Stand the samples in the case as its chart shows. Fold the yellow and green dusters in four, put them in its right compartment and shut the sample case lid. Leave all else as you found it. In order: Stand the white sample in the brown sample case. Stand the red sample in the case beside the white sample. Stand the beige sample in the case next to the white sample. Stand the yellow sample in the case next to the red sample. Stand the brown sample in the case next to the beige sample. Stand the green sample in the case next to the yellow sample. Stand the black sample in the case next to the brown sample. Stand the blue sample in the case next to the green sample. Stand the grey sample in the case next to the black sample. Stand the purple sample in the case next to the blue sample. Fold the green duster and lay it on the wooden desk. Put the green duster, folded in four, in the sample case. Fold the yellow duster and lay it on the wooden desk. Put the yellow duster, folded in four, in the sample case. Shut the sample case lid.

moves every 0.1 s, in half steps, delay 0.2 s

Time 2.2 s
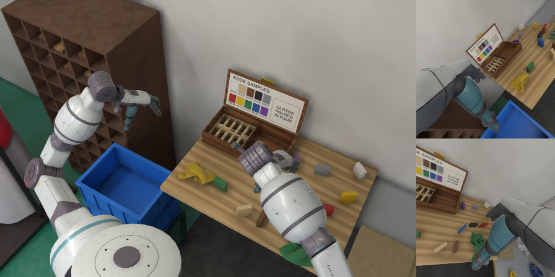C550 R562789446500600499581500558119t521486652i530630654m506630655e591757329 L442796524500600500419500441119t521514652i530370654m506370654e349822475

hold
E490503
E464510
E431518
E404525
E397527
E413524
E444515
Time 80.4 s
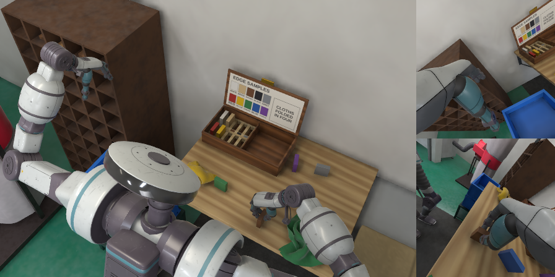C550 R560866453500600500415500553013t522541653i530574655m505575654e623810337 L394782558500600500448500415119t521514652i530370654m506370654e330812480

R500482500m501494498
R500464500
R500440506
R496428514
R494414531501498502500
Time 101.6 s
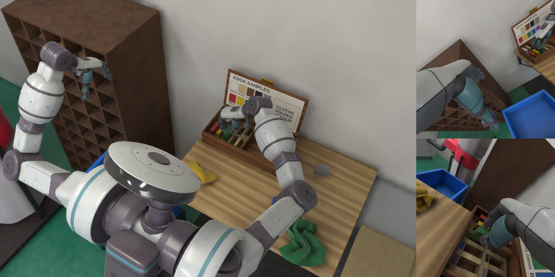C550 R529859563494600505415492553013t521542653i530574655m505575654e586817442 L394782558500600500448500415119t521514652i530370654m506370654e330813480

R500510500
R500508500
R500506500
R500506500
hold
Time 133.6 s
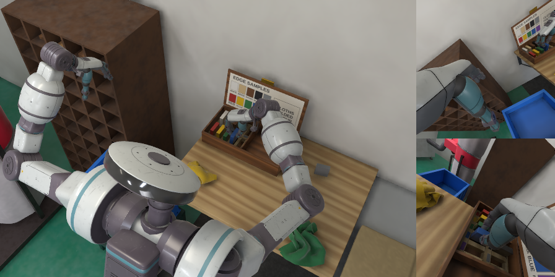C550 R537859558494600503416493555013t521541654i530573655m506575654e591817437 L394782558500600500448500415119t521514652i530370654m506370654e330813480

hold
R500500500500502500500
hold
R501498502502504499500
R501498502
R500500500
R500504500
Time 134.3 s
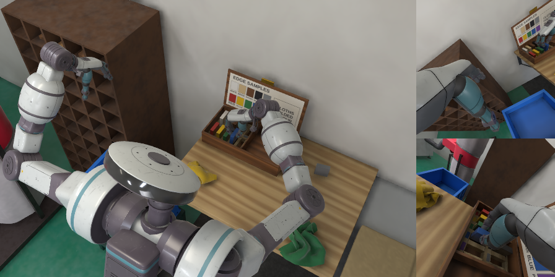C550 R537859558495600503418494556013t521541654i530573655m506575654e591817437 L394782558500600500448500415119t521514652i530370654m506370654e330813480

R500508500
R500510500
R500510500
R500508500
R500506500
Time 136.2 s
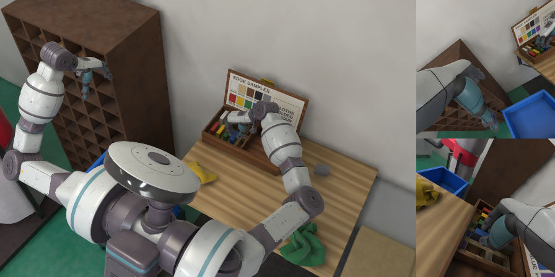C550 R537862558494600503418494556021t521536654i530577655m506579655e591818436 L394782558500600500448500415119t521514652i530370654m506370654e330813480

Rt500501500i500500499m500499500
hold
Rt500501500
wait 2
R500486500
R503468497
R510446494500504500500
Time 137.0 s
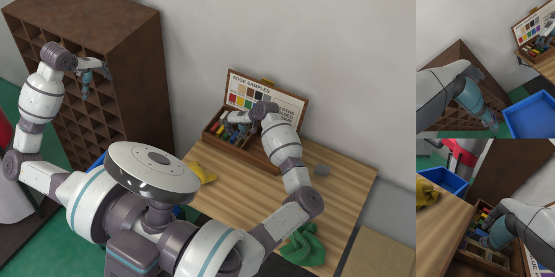C550 R537861558494600503418494556022t521536654i530579654m506579655e591818437 L394782558500600500448500415119t521514652i530370654m506370654e330813480

R524436488500510500500
R547434479499522498500e544468468
R562442471497528500500e554470455
R549466477498520501500
hold
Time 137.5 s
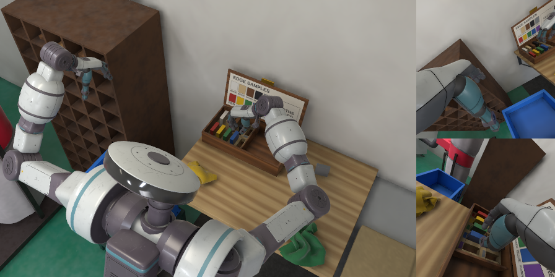C550 R544848555496600503424495565022t521536654i530579654m506579655e599811431 L394782558500600500448500415119t521514652i530370654m506370654e330813480

R500500500
hold
hold
hold
hold
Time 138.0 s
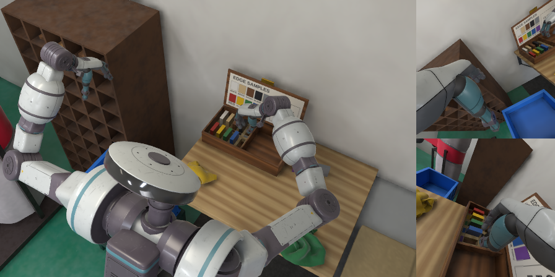C550 R548845553495600503428494569022t521536654i530579654m506579655e601811429 L394782558500600500448500415119t521514652i530370654m506370654e330813480

R502500499
hold
hold
hold
hold
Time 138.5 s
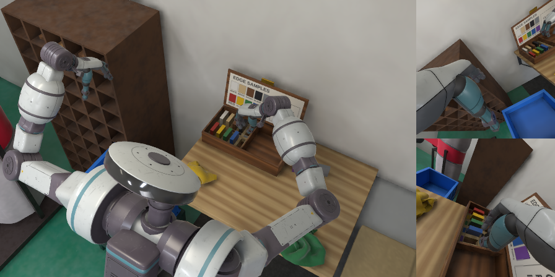C550 R548845553495600503428494569022t521536654i530579654m506579655e601811429 L394782558500600500448500415119t521514652i530370654m506370654e330813480

R537496482499514498500t500499500i500502501m500502500
R573494465499528498500t500495500i500505501m500505500
R598494455498536501500t500492500i500508500m500508500
R596498453498536501500t500491500i500509500m500509500e548494423
R595500454497536500500e545490426
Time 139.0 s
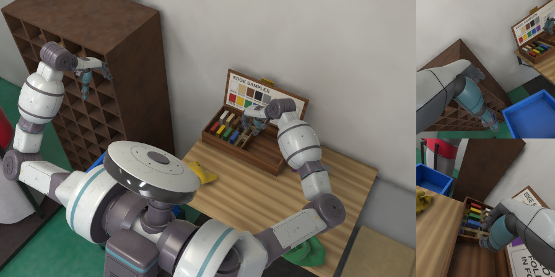C550 R559844548496600503439495579031t521532654i530583655m506584655e608811420 L394782558500600500448500415119t521514652i530370654m506370654e330813480

R592502457499534498500e540490427
R592504457497534500500
R593500456499534498500
R595500454499534498500
R595502454499534498500
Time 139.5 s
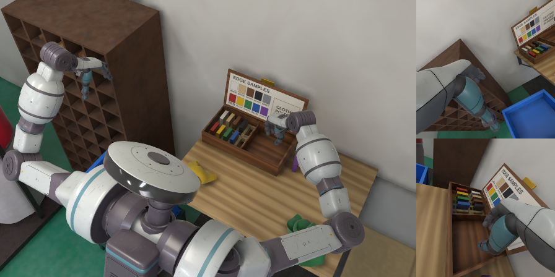C550 R583844537498600503466497594043t521526654i530590655m506590655e617809402 L394782558500600500448500415119t521514652i530370654m506370654e330813480

R593502456497534500500e525486440
R592502457497534500500
R593502456497534500500
R593504456499536498500
R593512456499536498500
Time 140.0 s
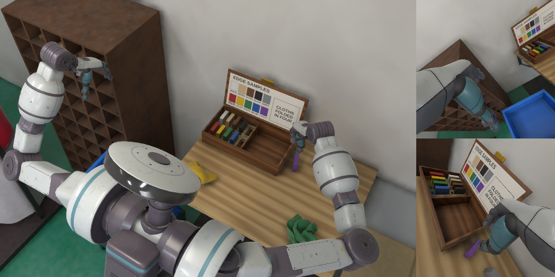C550 R607845525498600501495498600043t521526654i530590655m506590655e623807386 L394782558500600500448500415119t521514652i530370654m506370654e330813480

R589522457497534497500
R580530462497532500500e508496462
R566532470499528498500e506498469
R552532478499522498500e502502477
R534528485499516498500
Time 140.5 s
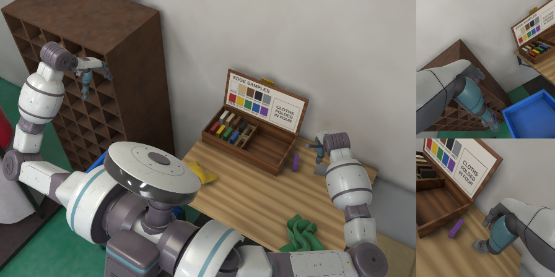C550 R628850515499600500524500597043t521526654i530590655m506590655e626806375 L394782558500600500448500415119t521514652i530370654m506370654e330813480

R519514492
hold
R500500500
hold
hold
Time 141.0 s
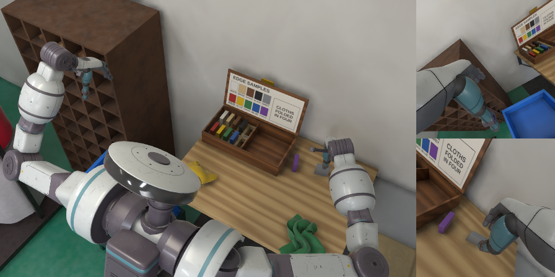C550 R633854513499600500531500595043t521526654i530590655m506590655e625807373 L394782558500600500448500415119t521514652i530370654m506370654e330813480

hold
hold
R498500501
R497500503500502500500
hold
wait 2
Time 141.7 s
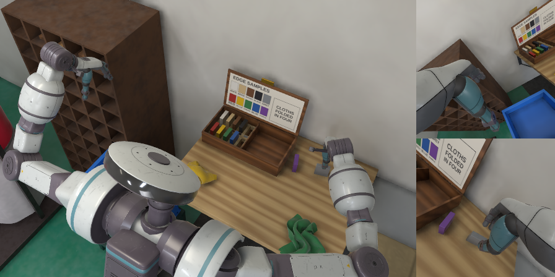C550 R633854513500600500532500595043t521526654i530590655m506590655e625807373 L394782558500600500448500415119t521514652i530370654m506370654e330813480

R500508500500498500500
R501518502
R500530503500498500500
R500536503500498500500
R501540502
R501540502
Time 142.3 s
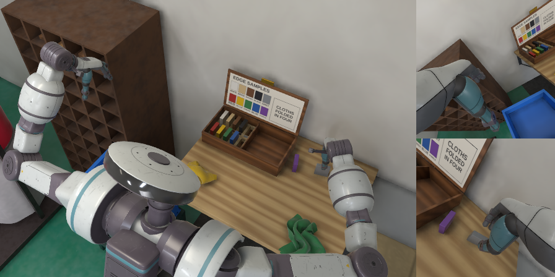C550 R632857514500600500531500595043t521526654i530590655m506590655e625808374 L394782558500600500448500415119t521514652i530370654m506370654e330813480

R501532502
R498524501
hold
hold
R500500500
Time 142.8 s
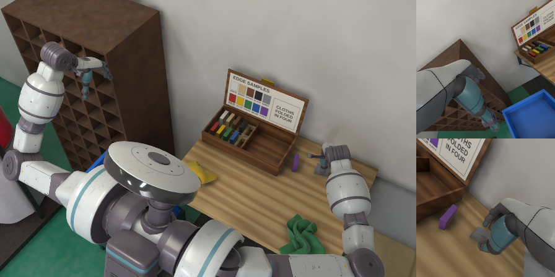C550 R633865514500600500530500595043t521526654i530590655m506590655e624812374 L394782558500600500448500415119t521514652i530370654m506370654e330813480

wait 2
Rt500507500i500495500m500496500
Rt500508500i500494500m500495500
Rt500508500i500494500m500495500
Rt500506500i500494500m500495500
Rt500505500i500494500m500495500
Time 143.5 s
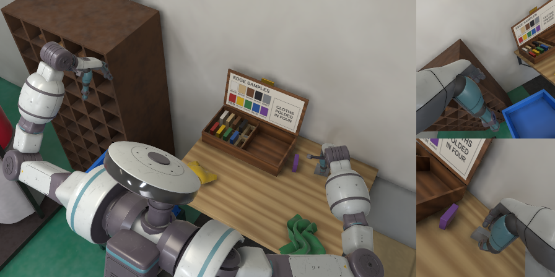C550 R632866514500600500530500595033t521532654i530585655m506586655e624812374 L394782558500600500448500415119t521514652i530370654m506370654e330813480

Rt500505500i500493500m500495500
Rt500505500i500493500m500495500
Rt500505500i500493500m499495500
Rt500506500m499495500
Rt500500499i500499499m500495500
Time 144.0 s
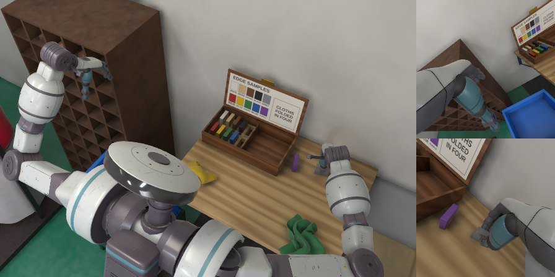C550 R632866514500600500530500595017t521540654i530576655m506579655e624812374 L394782558500600500448500415119t521514652i530370654m506370654e330813480

Rt500503499i500497499m500499500
Rt501509498i499492498m500498499
Rt502517496i499488497m500497498
Rt502520494i499486495m500495497
hold
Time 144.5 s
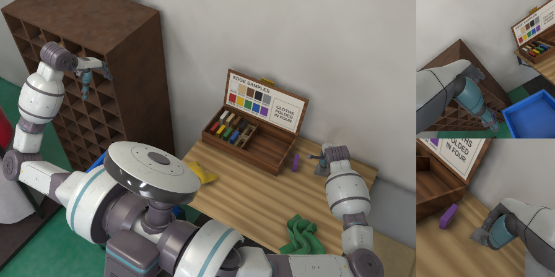C550 R632866514500600500530500595014t521540654i530574655m505576655e624812374 L394782558500600500448500415119t521514652i530370654m506370654e330813480

hold
hold
R500484500
R500464500500498500500
R495440504502494499500e510472502
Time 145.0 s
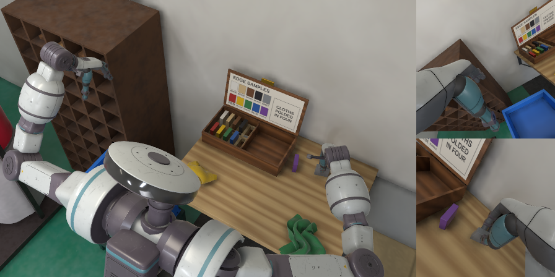C550 R632866514500600500530500595013t520542654i529574655m505576654e624812374 L394782558500600500448500415119t521514652i530370654m506370654e330813480

R488430507499488498500
R479420515500476500500
R468418524500468500500
R456432534502462499500
R445450543502460499500
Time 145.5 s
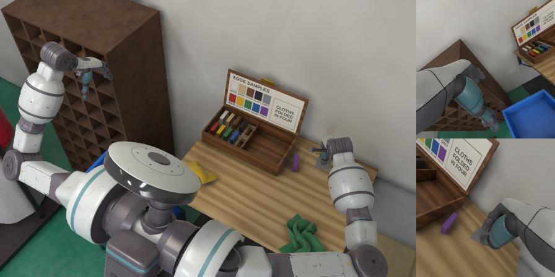C550 R630852516500600500522500598013t521542654i529574655m505576654e625806376 L394782558500600500448500415119t521514652i530370654m506370654e330812480

R435474550500460500500
R427486556500462500500e486498564
R421496558502462499500e481502568
R422498560503462500500e478504571
R420498560503462500500
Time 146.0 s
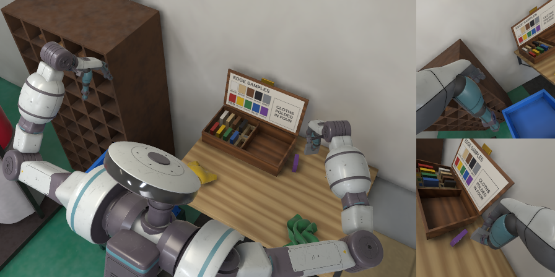C550 R614841528501600501485499599013t520542654i529574655m505576654e623804392 L394782558500600500448500415119t521514652i530370654m506370654e330812480

R422500560500462500500
R421498561502462499500
R421498561502462499500
R420500560502462499500
R421498558502462499500e454492583
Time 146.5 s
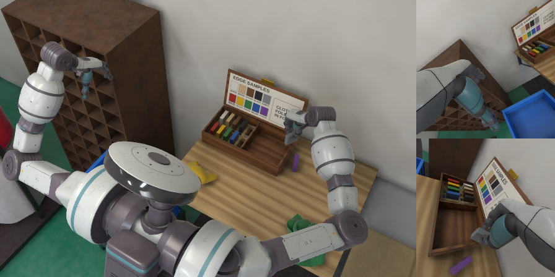C550 R594840543501600503453498588013t520542654i529574655m505576654e614806411 L394782558500600500448500415119t521514652i530370654m506370654e330812480

R421498558502462499500e450488584
R422498560502462499500e444486586
R421502558500462500500e437490590
R422506560502464499500e433488588
R422518560502474499500e432494578
